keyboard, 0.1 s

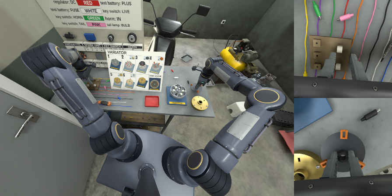R 399 617 483, 0 100 0, 45 0 89, 20. L -434 583 511, 0 100 0, 2 0 -100, 28. Base. Head 17 59. Camera 676, 0 85 52, 100 0 0

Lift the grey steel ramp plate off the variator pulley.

R> d1 f4 x6
